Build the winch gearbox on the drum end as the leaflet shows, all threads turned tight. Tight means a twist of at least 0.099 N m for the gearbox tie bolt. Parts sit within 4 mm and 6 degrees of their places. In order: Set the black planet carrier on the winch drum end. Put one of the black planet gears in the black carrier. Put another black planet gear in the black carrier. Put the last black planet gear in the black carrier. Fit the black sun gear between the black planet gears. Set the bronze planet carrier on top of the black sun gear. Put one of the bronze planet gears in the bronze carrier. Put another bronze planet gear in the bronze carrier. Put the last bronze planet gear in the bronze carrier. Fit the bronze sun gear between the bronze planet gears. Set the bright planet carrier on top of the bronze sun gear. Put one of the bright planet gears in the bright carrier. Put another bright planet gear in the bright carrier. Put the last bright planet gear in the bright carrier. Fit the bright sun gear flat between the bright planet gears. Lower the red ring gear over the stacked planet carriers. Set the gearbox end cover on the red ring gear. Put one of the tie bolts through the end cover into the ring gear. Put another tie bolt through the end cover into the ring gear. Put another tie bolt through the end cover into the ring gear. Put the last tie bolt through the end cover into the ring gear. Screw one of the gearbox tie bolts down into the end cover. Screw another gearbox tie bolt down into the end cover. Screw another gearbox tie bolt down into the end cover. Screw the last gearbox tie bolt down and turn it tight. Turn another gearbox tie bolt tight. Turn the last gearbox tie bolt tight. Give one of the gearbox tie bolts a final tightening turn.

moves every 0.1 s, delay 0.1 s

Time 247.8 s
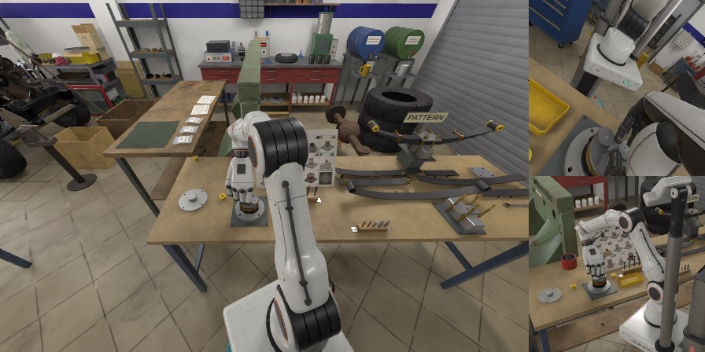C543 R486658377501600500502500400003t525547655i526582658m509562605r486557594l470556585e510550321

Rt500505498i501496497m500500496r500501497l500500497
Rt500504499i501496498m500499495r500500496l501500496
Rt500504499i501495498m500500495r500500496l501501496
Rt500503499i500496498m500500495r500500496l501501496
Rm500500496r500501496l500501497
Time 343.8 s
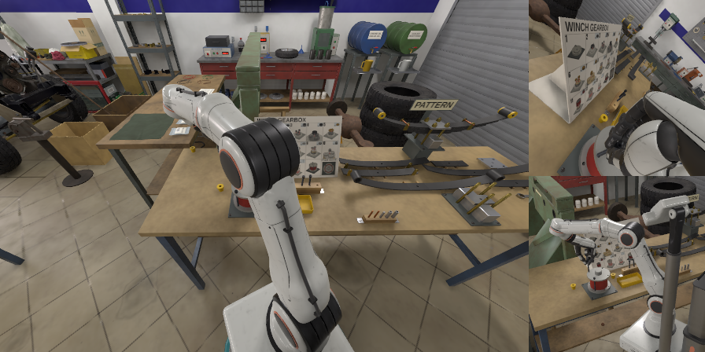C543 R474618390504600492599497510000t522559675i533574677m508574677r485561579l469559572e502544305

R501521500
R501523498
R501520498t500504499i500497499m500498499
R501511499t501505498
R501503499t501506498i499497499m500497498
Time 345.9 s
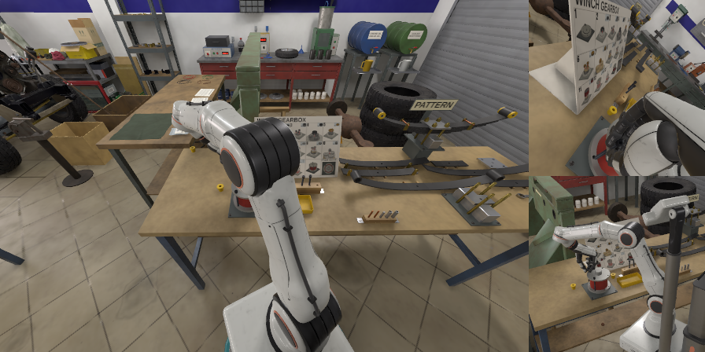C543 R474631390499600492599502510005t521553676i533579677m509581677r486558586l470556579e502544305

Ri500508501m500502500r500500503
Ri500507501r500500502
Rm500499500l500500501
R501499499i501504501
hold
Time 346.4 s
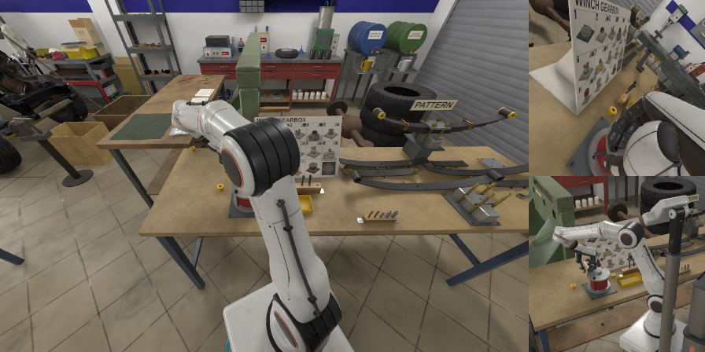C543 R474631390499600492599501510020t522546677i533589678m509587678r486557594l470555585e502544305

Ri501501501
hold
Ri500499501
hold
R501499499i500499500
R501496499500500500500i500499500
R501493499501500499500i500498499
R502493497502500497500
R502496496503500496500
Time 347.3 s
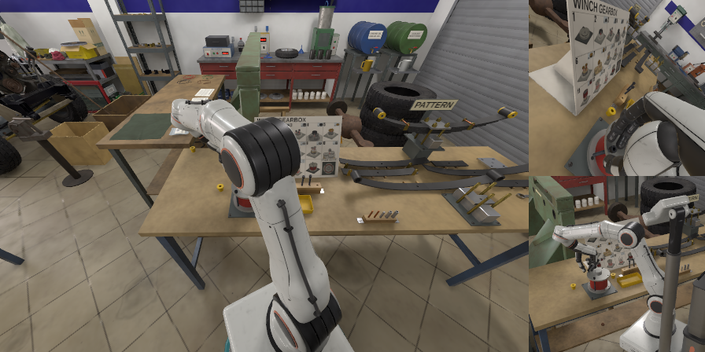C543 R474629390500600492599501510020t522546677i534588679m509587678r486557594l470555585e502544305

R502498495504500495500
R501499495504500495500
R501499496504500496500
R502499497504500496500
R502499497
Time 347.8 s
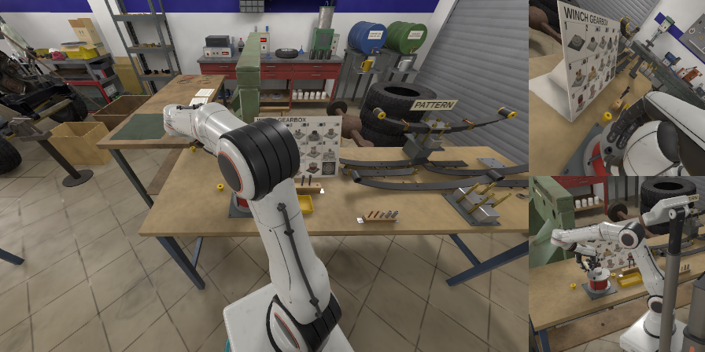C543 R475628388508600499599492510019t522546677i534587678m509587678r486557594l470555585e502543302

hold
hold
hold
R500502502
R498504505
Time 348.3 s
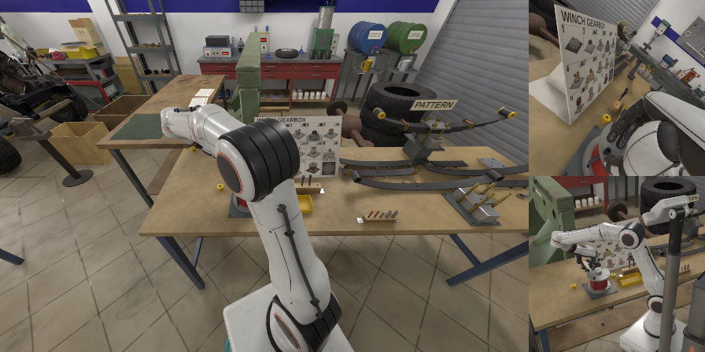C543 R476628388511599501599489510019t522546677i534587678m509587678r486557594l470555585e501543302

R499506504
R500506500
R501504499
hold
R502499499500500500500
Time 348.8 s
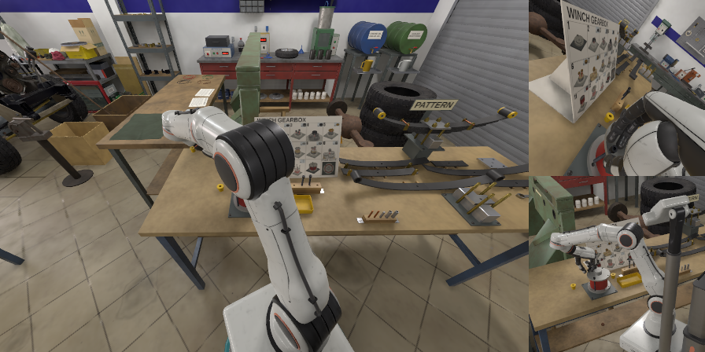C543 R475631389511599501599489510019t522546677i534587678m509587678r486557594l470555585e500544304

Rt500502500i500497500m500498500
R501499499t500505500i500495500m500495500
Ri500495500
Rt500504500i500495500m500495500
Rt499504500i500495500m500495500
Rt499504500i500495500m500495500
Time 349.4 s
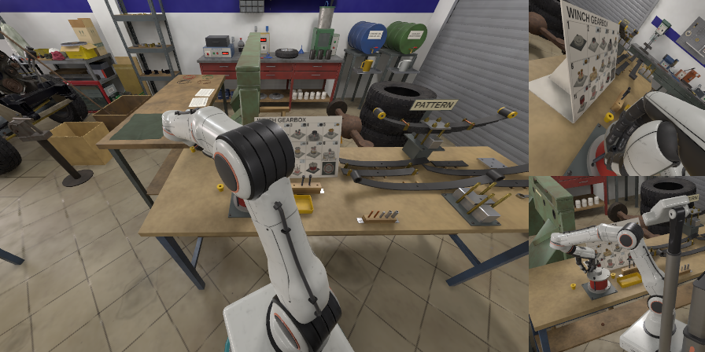C543 R475631389511599501599489510010t522551677i534582678m509582678r486557594l470555585e500544304

Rt500504500i500494500m500495500
Rt500502499i499499499m500499499
Rt501507497i499498498m500498498r500501498l500500498
Rt501511496i499497498m499496497r500500496l501500496
Rt501511497r500500496l501501496
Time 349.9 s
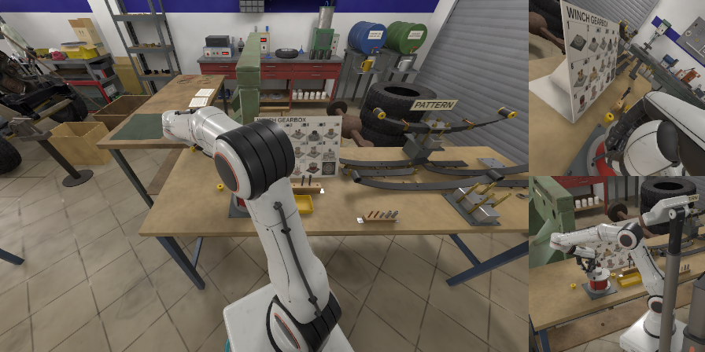C543 R475631389511599501599489510003t521553676i534577678m509578678r486557593l470555584e500544304

Ri499495498r500500496l501501496
Rt500507498m500495498r500500496l501501496
Rt500508498i498494498r500501496
Rr500501496l500501497
R501498499t500508497r500501496l500501497
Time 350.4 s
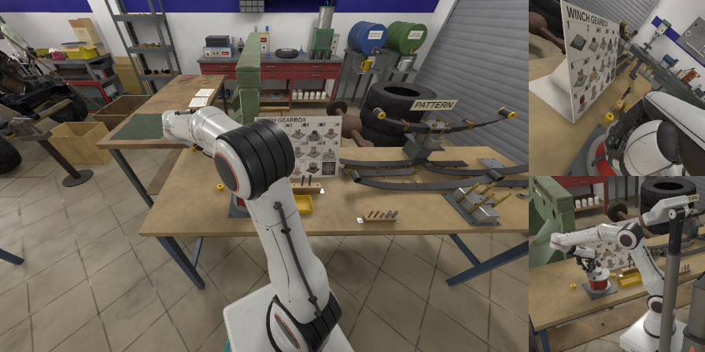C543 R475631389511599501599489510000t522556676i534577677m508578677r486557586l470557578e500544304

R501495499
R500492500r499501497l500501497
R500490500
R500491499r500502498l500501498
R501494499
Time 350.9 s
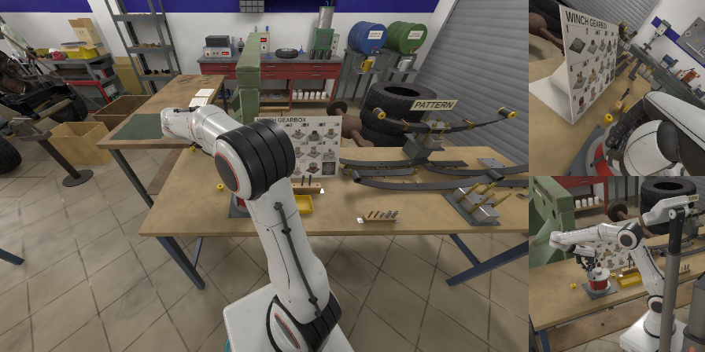C543 R475628389511599501599489510000t522555676i534577678m508577677r486558581l469558573e500544303

Rr500502498l500501499
hold
hold
R502502500499500501500
R503505500499500503500
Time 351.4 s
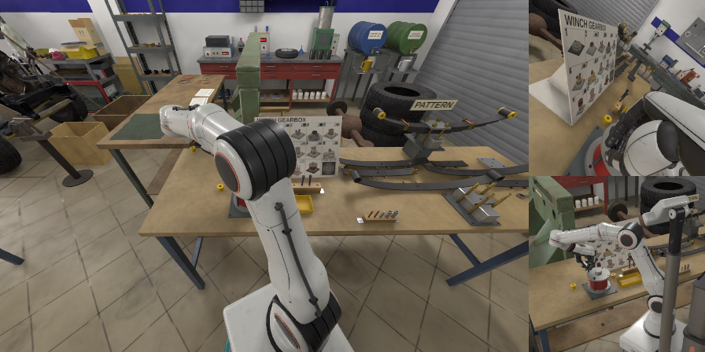C543 R475627389511599501599489510000t522555676i534577678m508577677r486560579l469560572e501543303

R504506500499500503500
R503505500499500503500
R502505500
R502504500t499508497r499501500
R501503499
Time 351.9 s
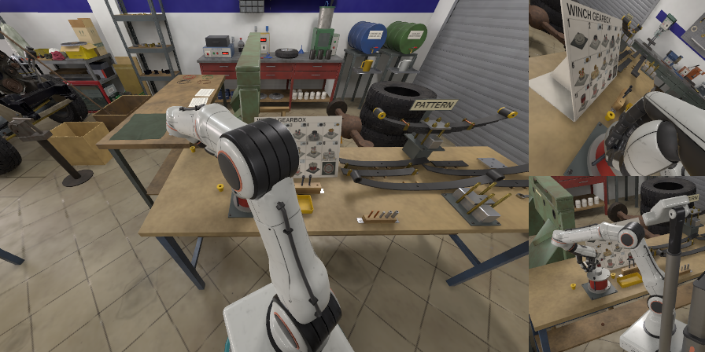C543 R475631390506600499599494510000t522555676i534577678m508577677r486561579l469560572e502543303

hold
hold
Rt500504499i500498499m500498499
R501499499t501500500i500501500m500499500
Rt500499500m500501500
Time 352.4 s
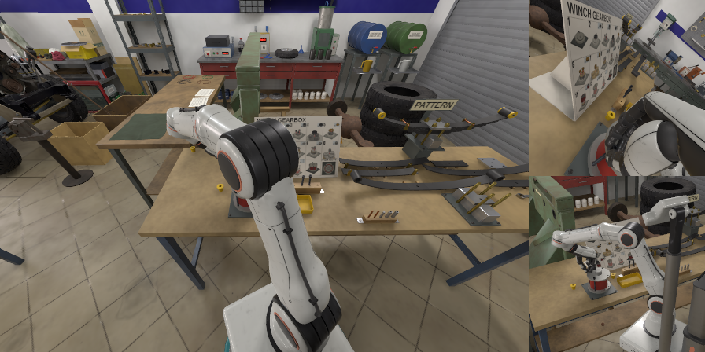C543 R475631390507600499599494510001t521555676i534577678m509578677r485561579l469560572e501543304

Rt500499500i500502500m500502500
Rt499498500i500502500m500503500
Rt500497500i500503500m500503500
Rt500494500i500508500m500507500r500497504l501498504
Rt500495500r501496505l500498504
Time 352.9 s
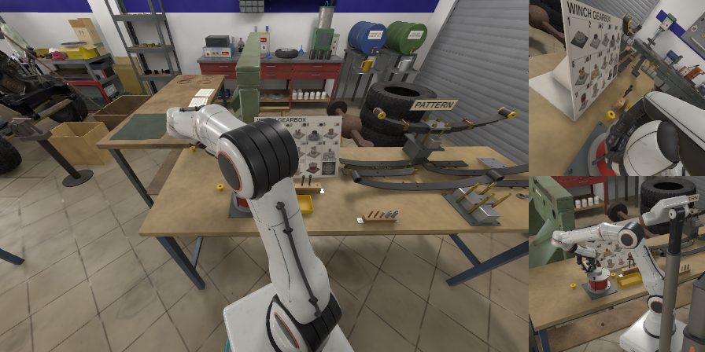C543 R475631390506600499599494510008t521551676i534580678m508582677r485561580l469560572e502543304

Rr500498508l501497508
Rr500499505l501499505
Rr500500504l500500504
R501498499r500500503l500500502
Rr500500503l501500502
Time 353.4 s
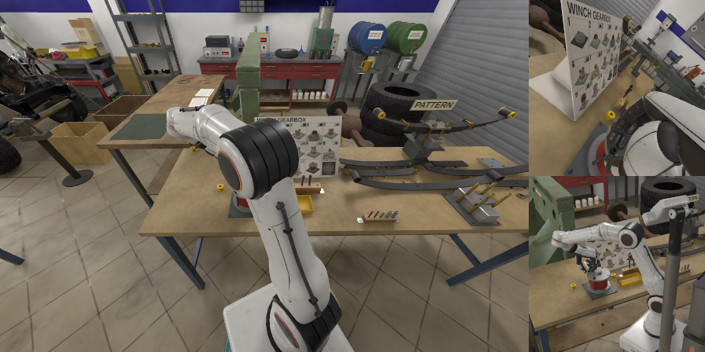C543 R475631390506600499599494510019t521547676i534587678m508587678r486557589l469557581e502543304

Rr500500503l501500502
Rr500500503l501500502
Rl500499502
hold
R501497499
R501492499
R501491497501500498500l501500500
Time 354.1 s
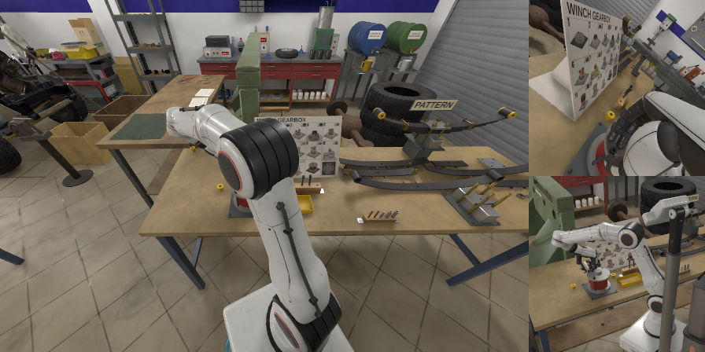C543 R475631390507600499599494510019t521547676i534587678m508587678r486557593l469556584e502543303

R502494494502499496500
R501497494502499496500
R501499496501500498500
R501499499
hold
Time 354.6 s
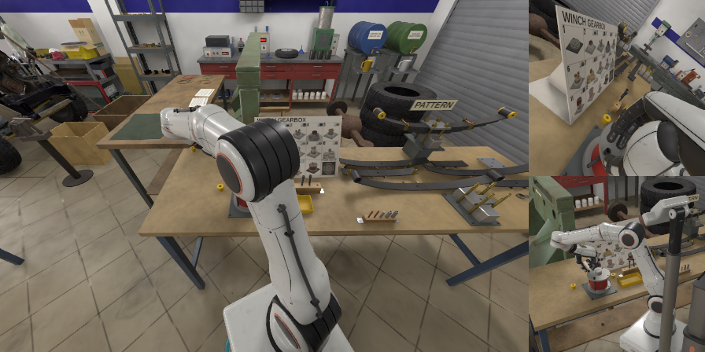C543 R476628388511599502599489510019t521547676i534587678m508587678r486557593l470556584e501543302

hold
R501487499t500499500
R502474499500499500500
R508467499500495500500
R516469500500490500500
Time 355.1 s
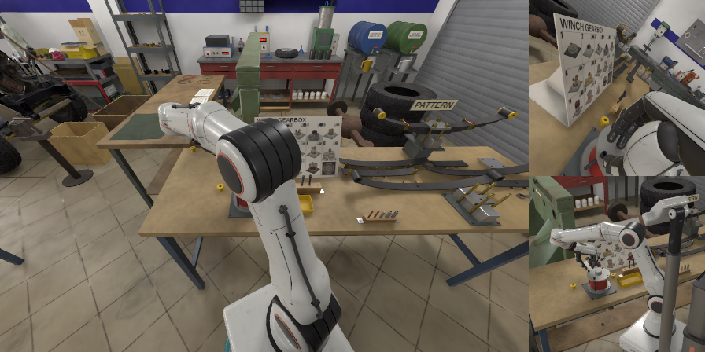C543 R476623388511599502599489511019t521546676i534587678m508587678r486557593l470556584e502542301

R522480501500485500500
R525494500500483500500
R527502501500482500500
R527504501500481500500
R527504500501481500500
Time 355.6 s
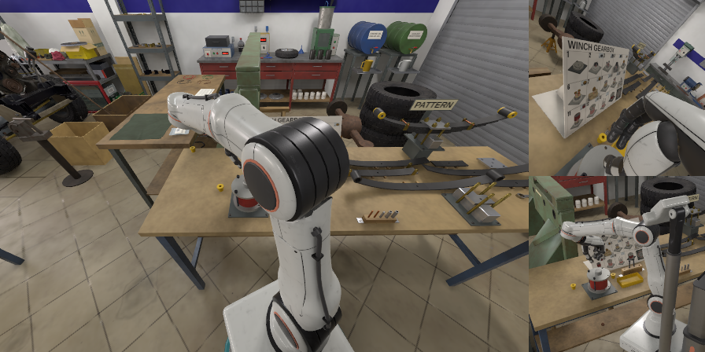C543 R487615389510599503592489537020t521546676i534587678m508587678r486557593l470556584e514536289

R527504500501482500500
R526504501501482500500
R526504501501481500500
R527503500501481500500
R527503500501482500500
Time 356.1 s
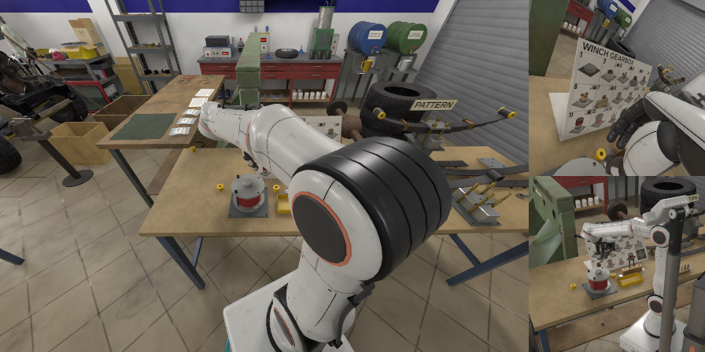C543 R501618390508599506573490568020t521546676i534587678m508587678r486557593l470556584e526533273

R527504501501482500500
R527504502501482500500
R527504501501481500500
R527504501501481500500
R526504501501482500500
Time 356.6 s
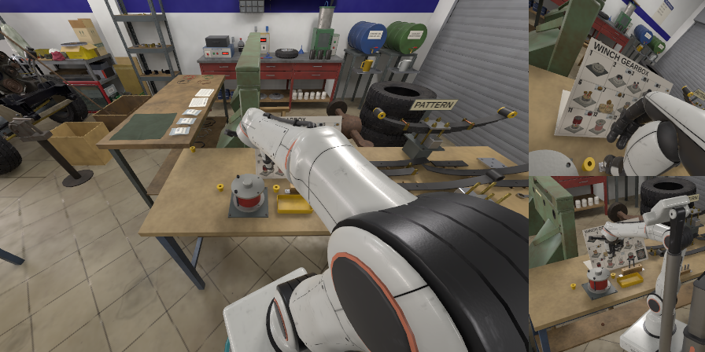C543 R513620391505600508548491587020t521546676i534587678m508587678r486557593l470556584e531535258

R525504501501483501500
R524503501501485500500
R521502502502487500500
R519503502501488500500
R519503501501488500500
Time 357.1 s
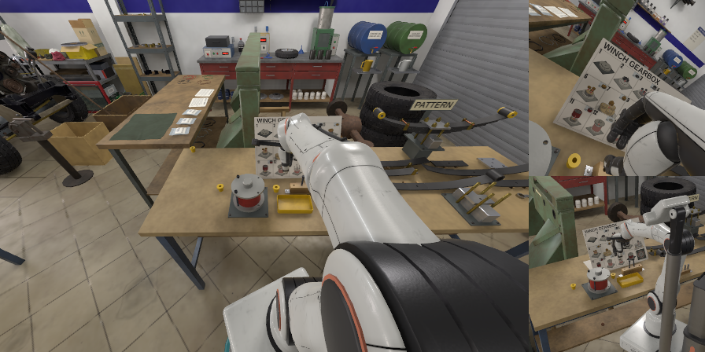C543 R527622392502600509515491598020t521546676i534587678m508587678r486557593l470556584e527536252

R518502501500488500500
R518502501500489500500
R518503502500488500500
R519504501500487500500
R521504502500486500500
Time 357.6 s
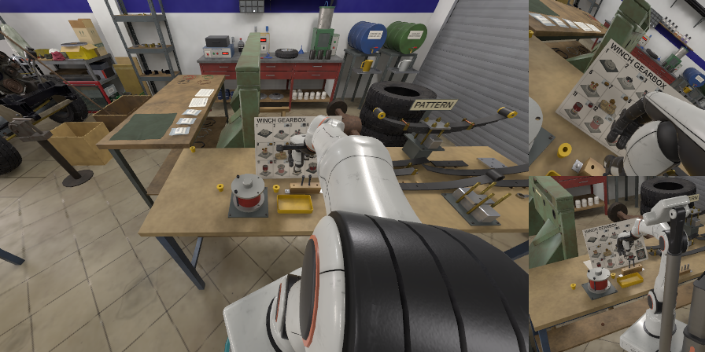C543 R536624393499600509492491599020t521546676i534587678m508587678r486557593l470556584e523535257

R523504502500484500500
R524504502500483500500
R519503501500486500500
R514502501500490500500
R507501500
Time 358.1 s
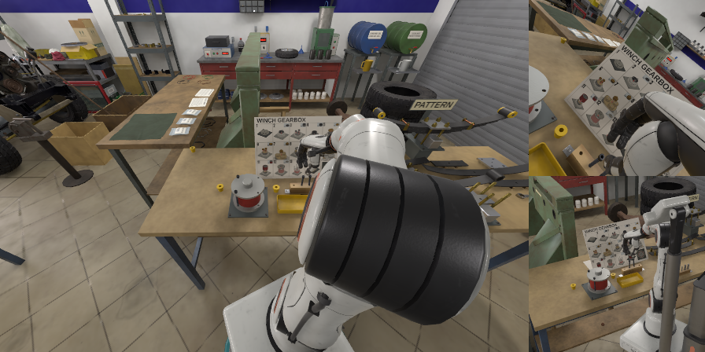C543 R547626394496600509464490593020t521546676i534587678m508587678r486557593l470556584e525534269

hold
hold
R500500500
hold
hold
R499500500
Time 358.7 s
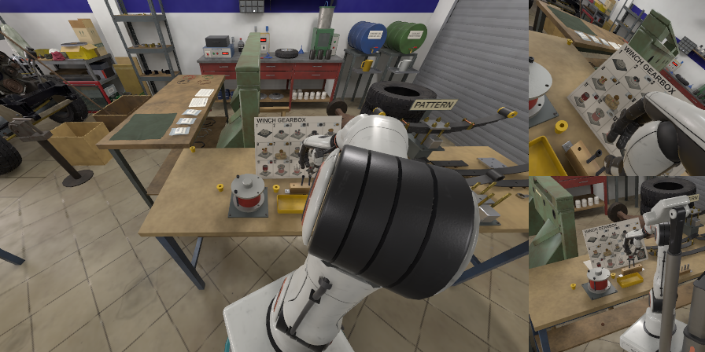C543 R549626394496600509461490591020t521546676i534587678m508587678r486557593l470556584e526534272

hold
hold
R499501499
R496509499
R493517498
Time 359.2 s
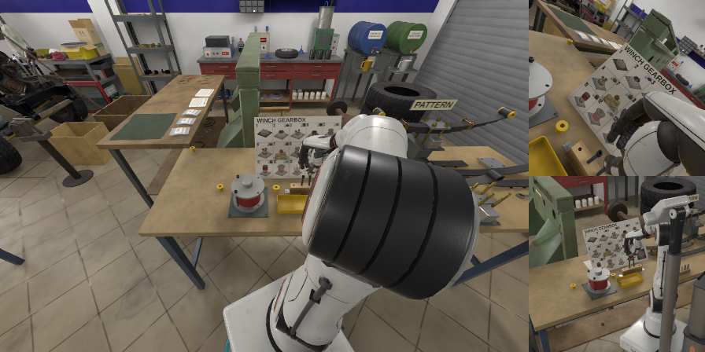C543 R549627394496600509461490592020t521546676i534587678m508587678r486557593l470556584e526534272

R494521498
R497519499
R499515499
R499510499
R500505499
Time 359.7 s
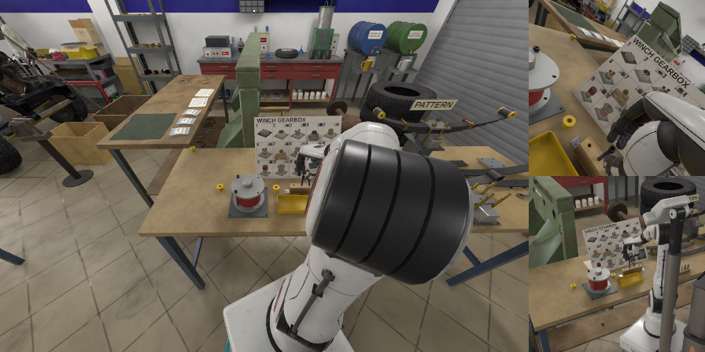C543 R547636393496600508461491592020t521546676i534587678m508587678r486557593l470556584e527534274

R500502500
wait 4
R500499499
hold
R499499499
hold
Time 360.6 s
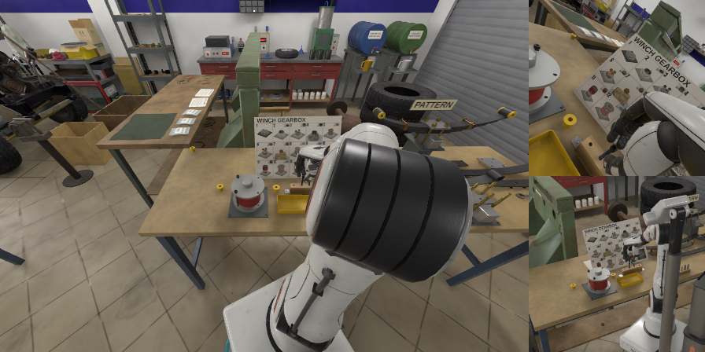C543 R547638393496600509461490592020t521546676i534587678m508587678r486557593l470556584e528534274

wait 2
Rt500503500i500496500m500496500
hold
Ri500496500m500496500
Rt500503500i500496500m500496500
Ri500496500m500496500
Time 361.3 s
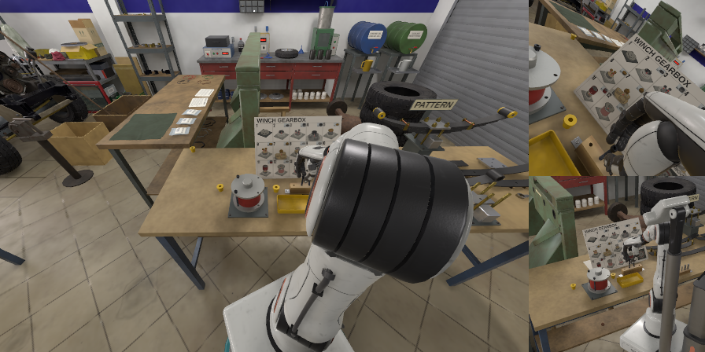C543 R546638393496600509461490592013t521548676i534583678m508583678r486557593l470556584e528534274

Rt500503500i500496500m500496500
Rt500503500i500496500m500496500
Ri500496500m500496500
Rt500498500i500495500m500495500
Rt500502499i499499499m500499499
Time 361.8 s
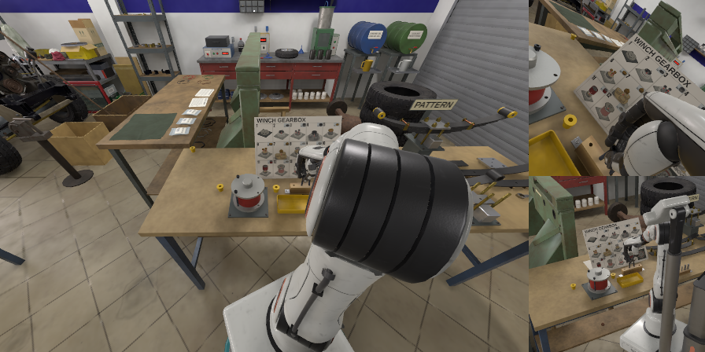C543 R546638393496600509461490592004t522552676i534577678m508577678r486557593l470556584e528534274

Rt501508498i499499499m500499499r500500497l500500497
Rt501513497i499498499m500499498r500500496l501500496
Rt501510497i499497499m500497498r500500496l501501496
Rt500508498i498494498m500495498r500500496l501501496
Ri498493498r500500496
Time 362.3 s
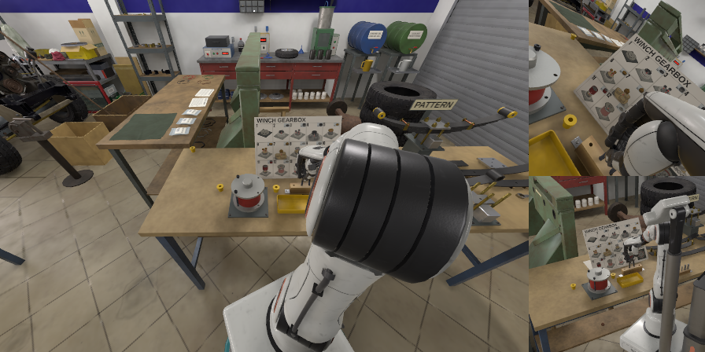C543 R546638393496600509461490592001t522555676i534578678m509577677r486557590l470556581e528534274

Rr500501496l500501497
Rt501509497r500501496l500501497
R500494500
R500484500r499501496l500501497
R500475500
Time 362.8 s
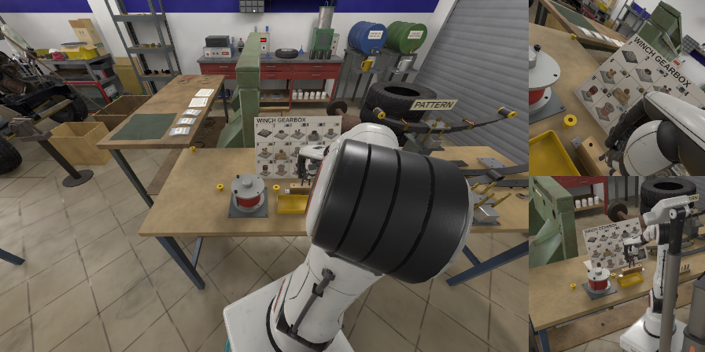C543 R546637393496600509461490591001t522554676i533576678m509575677r486558584l470558576e527534274

R500471499
R498470498500498500500r500502498l500501498
R494469496500496500500
R485471492500493500500
R475479487500488500500
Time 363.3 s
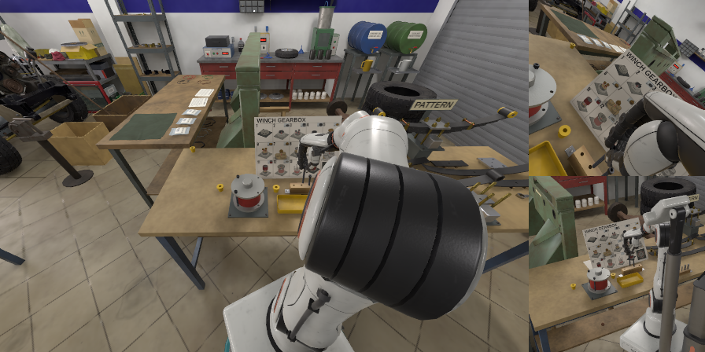C543 R545622393496600509458490590001t522554676i533576678m509575677r486560580l469560572e525534268

R468485484499484500500
R466486482499483500500
R466486482499483501500
R465486482499482501500
R466487483499483501500
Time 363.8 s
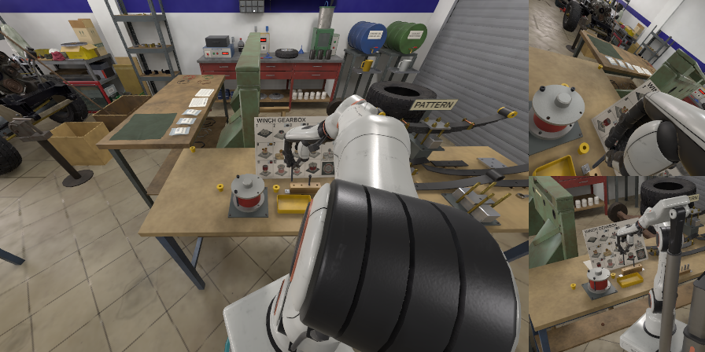C543 R529612384495600508435490576001t522554676i533576678m509575677r486560579l469560572e523534262

R466486482499483501500
R466486482499483501500
R466486483499483501500
R466488482499482501500
R467491483499483501500
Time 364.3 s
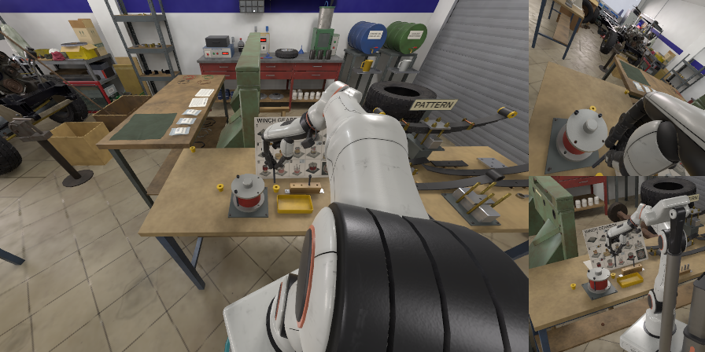C543 R513606375493600506417491554001t522554676i533576678m509575677r486560579l469560572e523535257

R473500486499486502500
R483513491499491502500
R492517496
R497509499499499501500
hold
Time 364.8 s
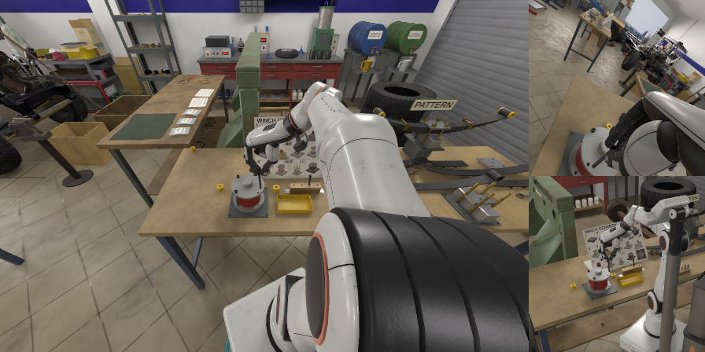C543 R499607368492600504406491533001t522554676i533576678m509575677r486560579l469560572e525535257

hold
hold
R497503498
R495505496
R496506497
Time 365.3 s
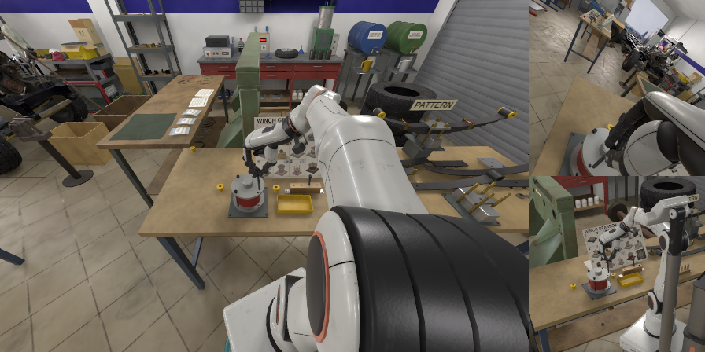C543 R498608367491600503406491533001t522554676i533576678m509575677r486560579l469560572e525535258

R498506498
R499507499
R499506500
R500503500
hold
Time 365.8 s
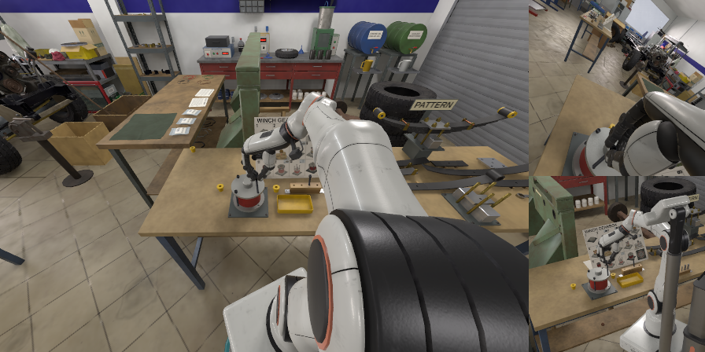C543 R497612367491600503406491533001t522554676i533576678m509575677r486560579l469560572e525535257

Rt500509498r499501500
hold
R501500500
R502503501499500502500
R503505502499500503500
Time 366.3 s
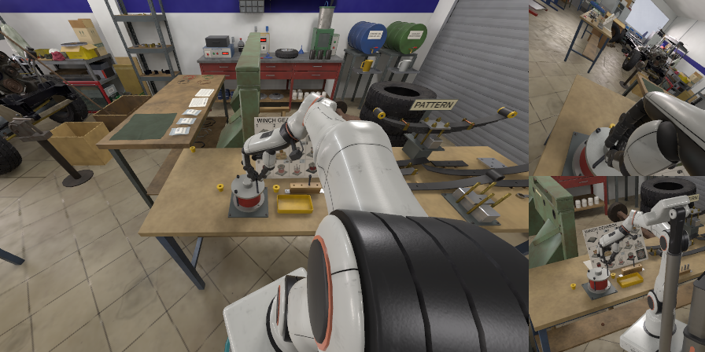C543 R497612367491600503406490533001t521554676i533576678m509576678r485561580l469560572e525535257

R504506502499500504500
R504506501498500504500
R504509501
R503513501499500502500
R501518500
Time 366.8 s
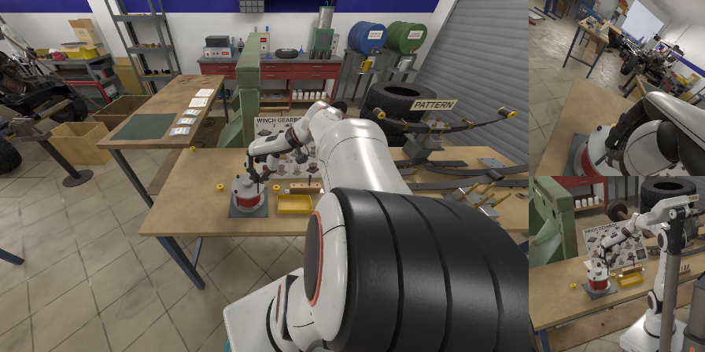C543 R499616367485599501407486533001t521554676i533576678m509576678r485561580l469560572e525534261

R500522500
R499522500
R500518500
R501510500
hold
